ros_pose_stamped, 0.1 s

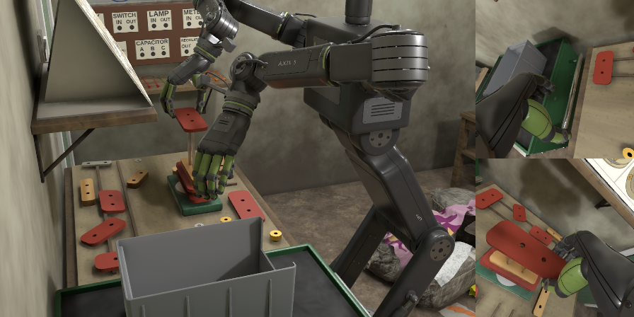R 458 -40 226, 0 3 -100, 100 5 0, 49, tips 17 17 124, 20 81 125, 4 81 125, -12 78 122, -28 87 109. L 472 291 184, -1 0 -100, -76 -64 1, 78, tips 15 0 124, 21 -93 125, 4 -93 125, -12 -94 121, -27 -94 107. Base. Camera 701 1181 630, -27 -88 -40, -95 30 -1
right_pose: {position: {x: 0.4581, y: -0.0396, z: 0.2264}, orientation: {x: -0.689, y: -0.725, z: -0.010, w: 0.008}}
right_gripper: {position: 0.0493}
right_thumb: {thumb_x: 0.0165, thumb_y: 0.0167, thumb_z: 0.1242}
right_index: {index_x: 0.0204, index_y: 0.0811, index_z: 0.1254}
right_middle: {middle_x: 0.0042, middle_y: 0.0809, middle_z: 0.1250}
right_ring: {ring_x: -0.0124, ring_y: 0.0782, ring_z: 0.1216}
right_little: {little_x: -0.0279, little_y: 0.0868, little_z: 0.1091}
left_pose: {position: {x: 0.4717, y: 0.2909, z: 0.1845}, orientation: {x: 0.907, y: -0.421, z: -0.002, w: 0.003}}
left_gripper: {position: 0.0781}
left_thumb: {thumb_x: 0.0153, thumb_y: -0.0002, thumb_z: 0.1240}
left_index: {index_x: 0.0207, index_y: -0.0935, index_z: 0.1253}
left_middle: {middle_x: 0.0042, middle_y: -0.0932, middle_z: 0.1252}
left_ring: {ring_x: -0.0124, ring_y: -0.0937, ring_z: 0.1213}
left_little: {little_x: -0.0272, little_y: -0.0944, little_z: 0.1073}
base: {forward: 0.0000, left: 0.0000, turn_left: 0.000}

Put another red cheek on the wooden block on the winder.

right_pose: {position: {x: 0.4583, y: -0.0391, z: 0.2194}, orientation: {x: -0.689, y: -0.725, z: -0.009, w: 0.008}}
right_gripper: {position: 0.0347}
right_thumb: {thumb_x: 0.0193, thumb_y: 0.0608, thumb_z: 0.1079}
right_index: {index_x: 0.0201, index_y: 0.0547, index_z: 0.1195}
right_middle: {middle_x: 0.0048, middle_y: 0.0670, middle_z: 0.1212}
right_ring: {ring_x: -0.0125, ring_y: 0.0724, ring_z: 0.1211}
left_pose: {position: {x: 0.4716, y: 0.2907, z: 0.1846}, orientation: {x: 0.907, y: -0.421, z: -0.002, w: 0.003}}
left_gripper: {position: 0.0786}
left_thumb: {thumb_x: 0.0155, thumb_y: 0.0003, thumb_z: 0.1238}
left_index: {index_x: 0.0205, index_y: -0.0935, index_z: 0.1254}
left_middle: {middle_x: 0.0038, middle_y: -0.0929, middle_z: 0.1251}
left_little: {little_x: -0.0270, little_y: -0.0947, little_z: 0.1072}
base: {forward: 0.0001, left: 0.0000, turn_left: 0.000}
